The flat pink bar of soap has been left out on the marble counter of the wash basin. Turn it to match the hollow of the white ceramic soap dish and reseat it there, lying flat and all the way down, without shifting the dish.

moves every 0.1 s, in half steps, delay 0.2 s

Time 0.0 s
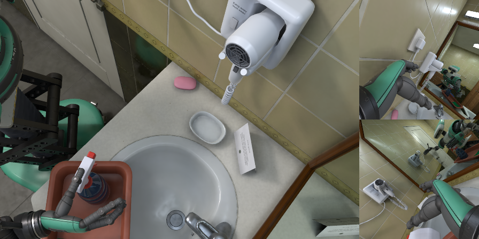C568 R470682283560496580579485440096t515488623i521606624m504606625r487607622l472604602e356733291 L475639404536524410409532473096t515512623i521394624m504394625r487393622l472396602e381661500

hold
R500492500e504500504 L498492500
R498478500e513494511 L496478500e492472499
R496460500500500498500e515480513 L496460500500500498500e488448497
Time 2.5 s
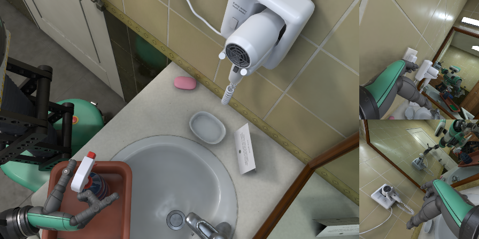C568 R470663283560496580579485440072t515488623i515605624m506544578r489541575l478538572e362719295 L475620404536524410409532473096t515512623i521394624m504394625r487393622l472396602e377636498

Rr500500498
hold
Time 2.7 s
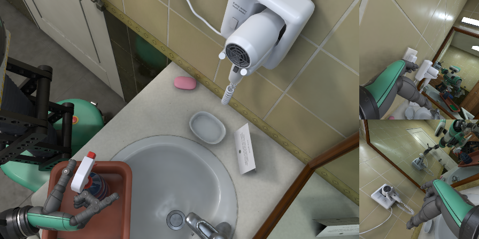C568 R469663283560496580579485440072t515488623i515605624m506544575r490540568l478539562e362719295 L475620404536524410409532473096t515512623i521394624m504394625r487393622l472396602e377636498

Rt500501500i500496501
R507500513498500502500i500495502
R519500532494498505500t500507502i500490503m500500498r500500499l500500499
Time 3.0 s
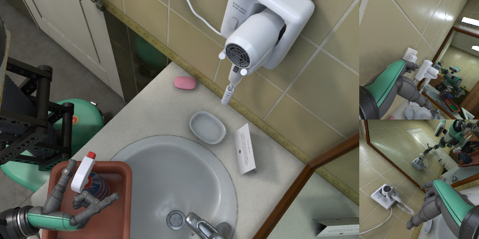C568 R470663283560496580579485440072t515488623i515605624m506544575r490540566l479539560e362719295 L475620404536524410409532473096t515512623i521394624m504394625r487393622l472396602e377636498

R533500555489498507500t500504501i500499500m500500499r500500499
R545504574487496509500i500501500r500499500
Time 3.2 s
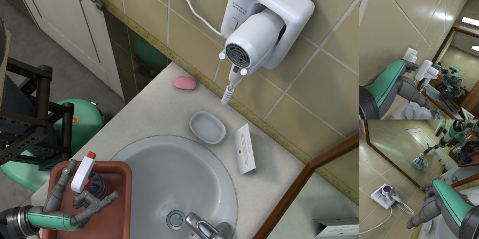C568 R470663284560496580579485440069t515489623i515602625m506544575r490540566l479539560e362719294 L475620404536524410409532473096t515512623i521394624m504394625r487393622l472396602e377636498

R550510586485496511500r500500501
R553518591483496512500t500499500
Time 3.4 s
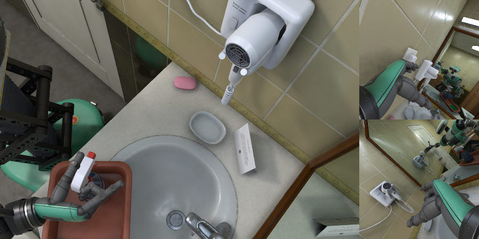C568 R474664289559501581580485442063t515492624i515597626m506544574r490540566l479539559e363718292 L475620404536524410409533473096t515512623i521394624m504394625r487393622l472396602e377636498

R551524594481496512500
R549528596481496512500
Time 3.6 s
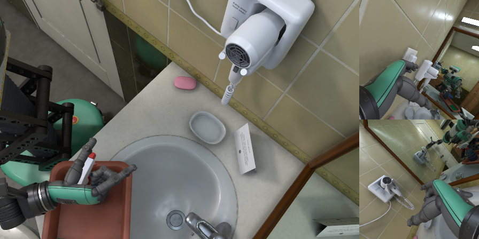C568 R479665298557507582582485444065t515493624i515601625m506544574r490540566l479539559e366718288 L475620404536524410409532473096t515512623i521394624m504394625r487393622l472396602e377636498

R547534594483496514500
R547540592483496514500
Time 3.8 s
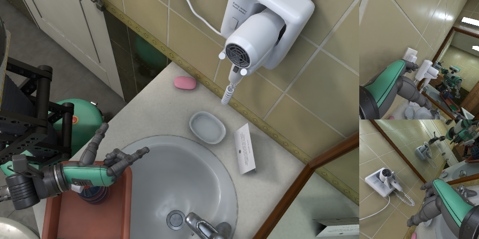C568 R485668309555515582583485446066t515492624i515601625m506544574r490540566l479539559e371718286 L475620404536525410409532473096t515512623i521394624m504394625r487393622l472396602e377636498

R545546590483496512500
R543552588481496512500
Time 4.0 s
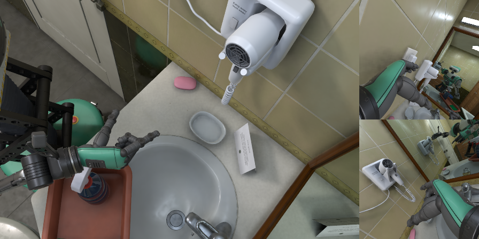C568 R490672319553523582585486449066t515492624i515601625m506544574r490540566l479539559e377719286 L475620404536525410409532473096t515512623i521394624m504394625r487393622l472396602e377636498

R542556586481496514500
R542560584483496514500
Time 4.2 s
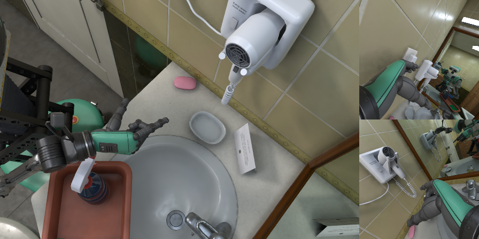C568 R496678331550532581586487451066t515492624i515601625m506544574r490540566l479539559e386720289 L475620404536525410409532473096t515512623i521394624m504394625r487393622l472396602e377636498

R540564583483496514500
R538566579481496514500
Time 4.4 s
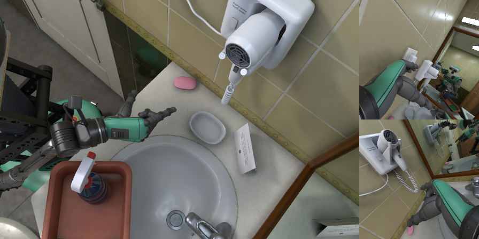C568 R499683337548538579587487453066t515492624i515601625m506544574r490540566l479539559e389721291 L475620404536525410409532473096t515512623i521394624m504394625r487393622l472396602e377636498

R537570575481494512500
R537574573481494514500
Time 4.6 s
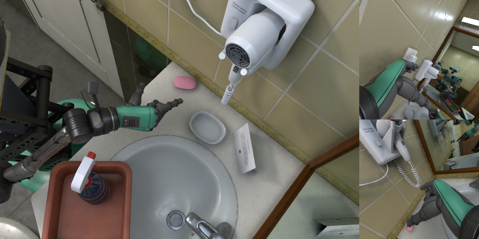C568 R505692348544546577589489456066t515492624i515601625m506544574r490540566l479539559e397722297 L475620404536525410409532473096t515512623i521394624m504394625r487393622l472396602e377636498

R537576569479496514500
R537580567479496514500e548490521
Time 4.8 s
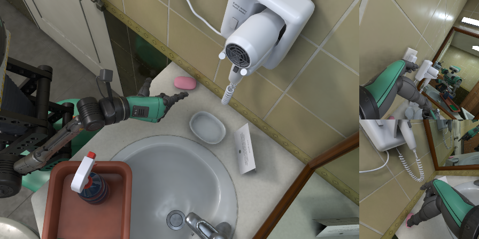C568 R508698354541552575590490458066t515492624i515601625m506544574r490540566l479539559e399722299 L475620404536525410409532473096t515512623i521394624m504394625r487393622l472396602e377636498

R534584561479494514500e551484513
R534586557477494516500e554482517
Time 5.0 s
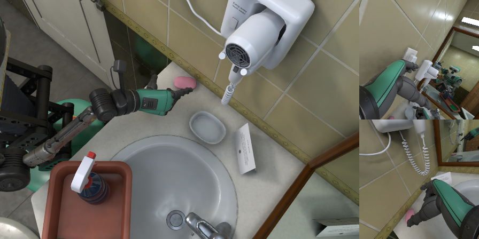C568 R513709364535561571592493461066t515492624i515601625m506544574r490540566l479539559e407721304 L475620404536525410409532473096t515512623i521394624m504394625r487393622l472396602e377636498

R531584551477494516500e558476515
R529580545475494516500e558472515
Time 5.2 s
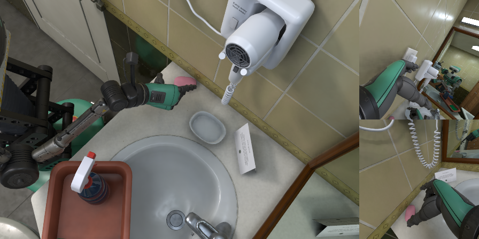C568 R516718370530568566593495463066t515492624i515601625m506544574r490540566l479539559e412719306 L475620404536525410409532473096t515512623i521394624m504394625r487393622l472396602e377636498

R519566532481496514500e547474508
R512548521491498507500e527484505
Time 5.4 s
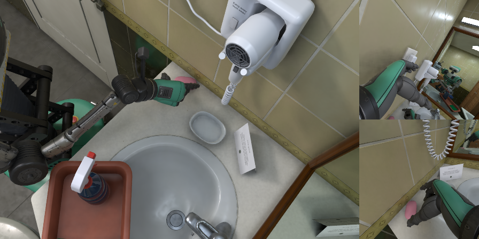C568 R520727375524576561594497466066t515492624i515601625m506544574r490540566l479539559e419716307 L475620404536525410409532473096t515512623i521394624m504394625r487393622l472396602e377636498

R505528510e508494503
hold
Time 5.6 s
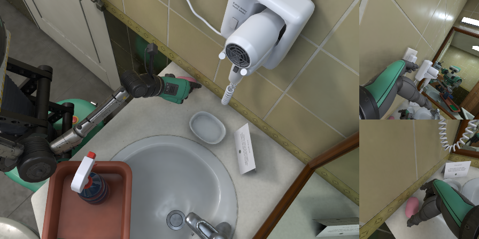C568 R521733378520580557594499467066t515492624i515601625m506544574r490540566l479539559e421714308 L475620404536525410409532473096t515512623i521394624m504394625r487393622l472396602e377636498

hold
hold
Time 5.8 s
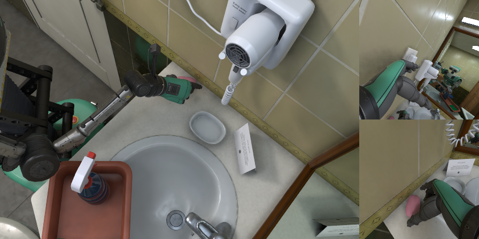C568 R522737379520581556595500467066t515492624i515601625m506544574r490540566l479539559e422713308 L475620404536524410409532473096t515512623i521394624m504394625r487393622l472396602e377635498

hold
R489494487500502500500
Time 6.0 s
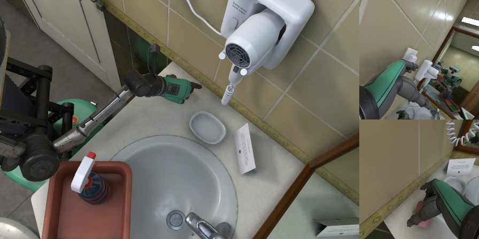C568 R522737379520580556595500467066t515492624i515601625m506544574r490540566l479539559e422714308 L475620404536524410409532473096t515512623i521394624m504394625r487393622l472396602e377636498

R475488470500504500500
R464486455500506500500
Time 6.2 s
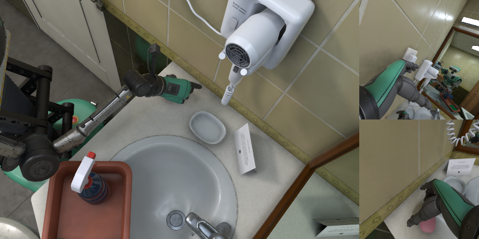C568 R522737379520580556594500467066t515492624i515601625m506544574r490540566l479539559e422714308 L475620404536524410409532473096t515512623i521394624m504394625r487393622l472396602e377636498

R459488450500506502500
R466502463500506502500
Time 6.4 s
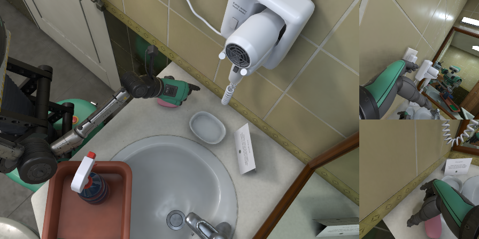C568 R518735375521580556594500465066t515492624i515601625m506544574r490540566l479539559e418715304 L475620404536524410409532473096t515512623i521394624m504394625r487393622l472396602e377636498

R480516480500506500500
R491514493
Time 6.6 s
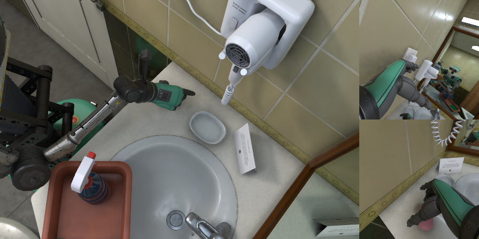C568 R515734371522580555593500464066t515492624i515601625m506544574r490540566l479539559e416716301 L475620404536524410409533473096t515512623i521394624m504394625r487393622l472396602e377636498

hold
R500500500
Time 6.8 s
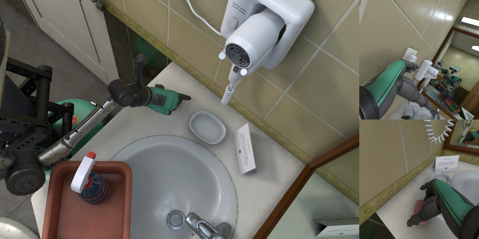C568 R512736369523580555592500461066t515492624i515601625m506544574r490540566l479539559e413717300 L475620404536525410409533473096t515512623i521394624m504394625r487393622l472396602e377636498

hold
R498498496
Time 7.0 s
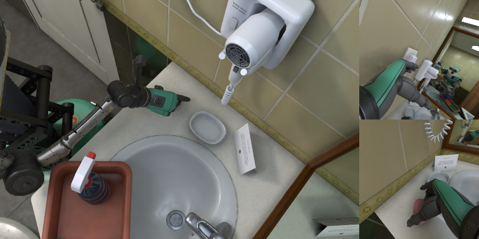C568 R512736369523580555592500461066t515492624i515601625m506544574r490540566l479539559e412717300 L475620404536524410409532473096t515512623i521394624m504394625r487393622l472396602e377636498

R489492485500498500500
R479488474500496500500
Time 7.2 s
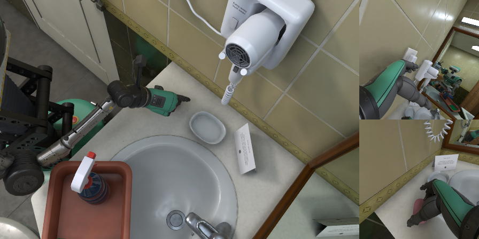C568 R512736368523580555592500461066t515492624i515601625m506544574r490540566l479539559e412717299 L475620404536524410409532473096t515512623i521394624m504394625r487393622l472396602e377636498

R479496474502494500500
R484510479502494502500
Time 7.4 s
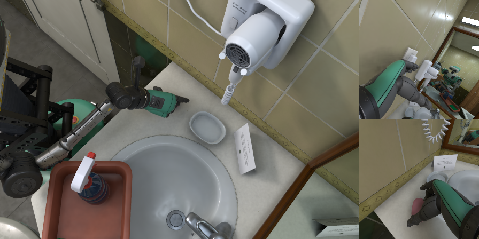C568 R510735366523580555593500462066t515492624i515601625m506544574r490540566l479539559e410717296 L475620404536524410409532473096t515512623i521394624m504394625r487393622l472396602e377636498

R491512489
hold
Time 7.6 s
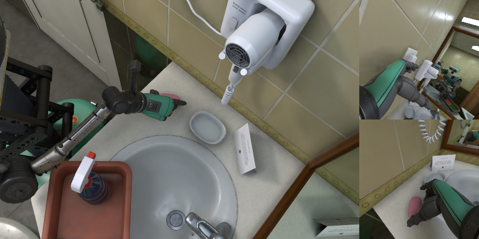C568 R508736363521580556593500464066t515492624i515601625m506544574r490540566l479539559e409717294 L475620404536525410409533473096t515512623i521394624m504394625r487393622l472396602e377636498

hold
hold
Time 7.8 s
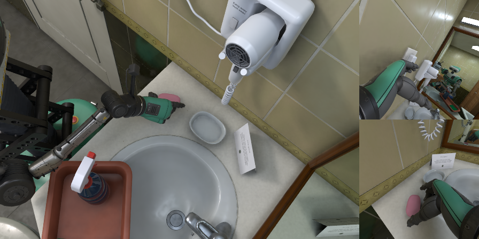C568 R508737363521580556594501465066t515492624i515601625m506544574r490540566l479539559e408717293 L475620404536525410409532473096t515512623i521394624m504394625r487393622l472396602e377636498

R502506504
R505514508500500498500
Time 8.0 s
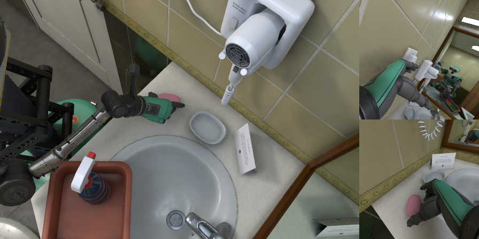C568 R508737363521580556594501465066t515492624i515601625m506544574r490540566l479539559e408717293 L475620404536524410409532473096t515512623i521394624m504394625r487393622l472396602e377636498

R505522512
R505526512500502498500
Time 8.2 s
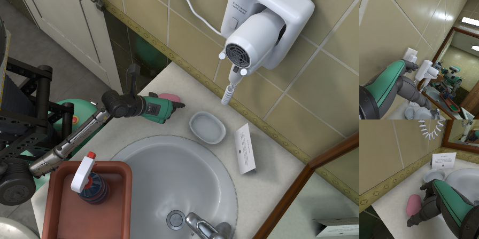C568 R508738363521580556594501465066t515492624i515601625m506544574r490540566l479539559e408717293 L475620404536524410409533473096t515512623i521394624m504394625r487393622l472396602e377636498

R503526510
R503524508t500502500i500498500
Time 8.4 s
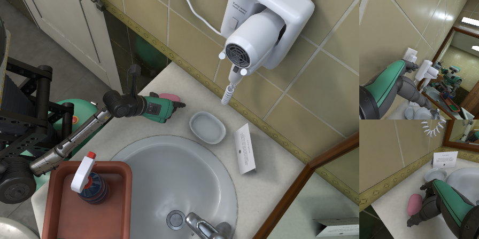C568 R509741365522580556593500464066t515492624i515601625m506544574r490540566l479539559e408718295 L475620404536524410409532473096t515512623i521394624m504394625r487393622l472396602e377636498

R502518504t500508500i500492500e502500500
R500512502t500512500i500488500
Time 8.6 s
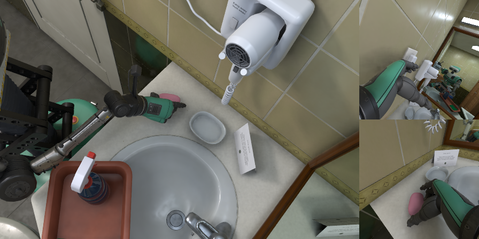C568 R509743366522580556593500464066t515492624i515601625m506544574r490540566l479539559e408718296 L475620404536524410409532473096t515512623i521394624m504394625r487393622l472396602e377636498

Rt500511500i500489500
Rt500503500i500497500r500500499
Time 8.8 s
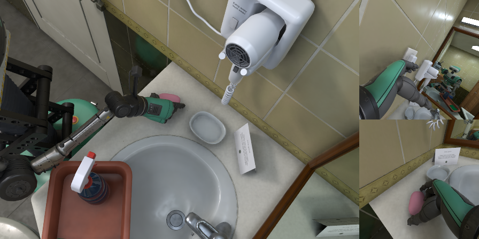C568 R509745366522580556593499464058t515497625i515595626m506544574r490540566l479539559e408718296 L475620404536524410409532473096t515512623i521394624m504394625r487393622l472396602e377636498

Rt499508501i500493501m500500498r500500497l500500499
Rt499512501i500488501m500500497l501500497
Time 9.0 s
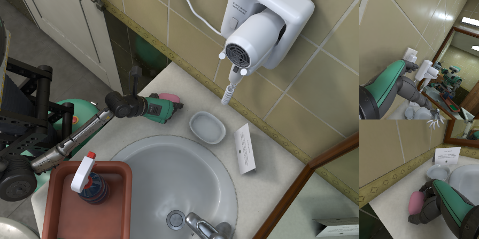C568 R509745366522580556593500464051t516501624i515591625m506544574r490540566l479539559e408718296 L475620404536524410409533473096t515512623i521394624m504394625r487393622l472396602e377636498

Rr500500497
Rm501500497r500500497l501501497
Rm501500497r500500497
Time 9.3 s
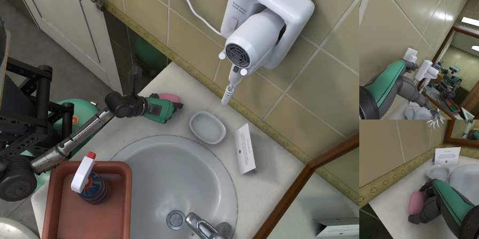C568 R509745366522580556593499464049t516502625i515589626m506544572r490540564l479539557e408718296 L475620404536524410409533473096t515512623i521394624m504394625r487393622l472396602e377636498

Rm500500497r500500497l500500498
R500500500m500500497r500500497l500500498
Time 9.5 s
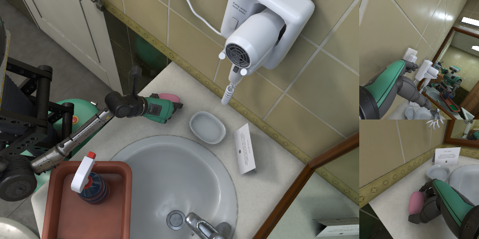C568 R509745366522580556593499464049t516502625i515589626m506544571r490540563l479539556e408718296 L475620404536524410409533473096t515512623i521394624m504394625r487393622l472396602e377636498

R502486498
R506468495m500500497r500501497l500501498
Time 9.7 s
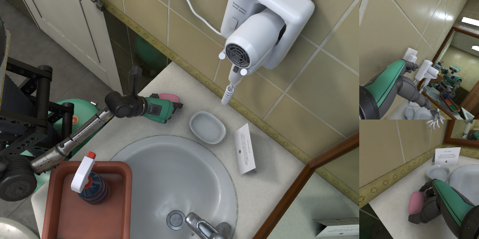C568 R509745366522580556593499464049t516502625i515589626m506544568r490540560l479540555e408718296 L475620404536524410409533473096t515512623i521394624m504394625r487393622l472396602e377636498

R513452491500508500500
R522448482500516500500t501511500m500500497l500501498
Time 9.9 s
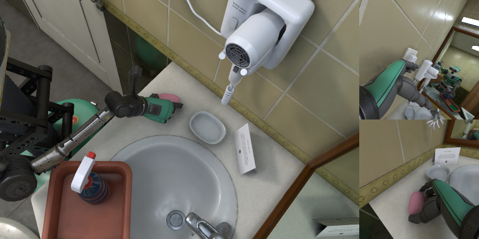C568 R509744366522580556593500464049t515502625i515589626m506544567r490540559l479540554e408718296 L475620404536524410409532473096t515512623i521394624m504394625r487393622l472396602e377636498

R541448468500524500500
R558456454500530500500m500501498r500501499l500501499
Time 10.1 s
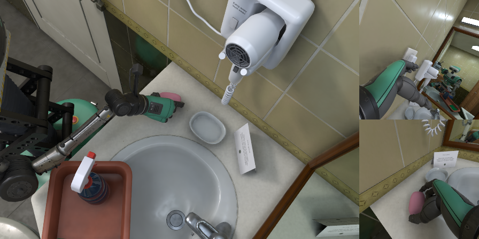C568 R511739365523580555592500462049t515502625i515589626m506544565r490541558l479540552e409718296 L475620404536524410409532473096t515512623i521394624m504394625r487393622l472396602e377636498

R569470445500532500500
R575482441500532500500e542482516
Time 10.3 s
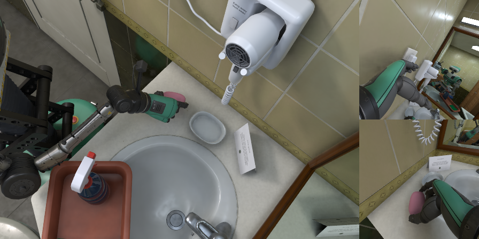C568 R515734362528580553589500454049t515503625i515589626m506544564r490541557l478541552e412717298 L475620404536524410409533473096t515512623i521394624m504394625r487393622l472396602e377636498

R574494439500532500500i501489500r499501499
R571502443498530498500
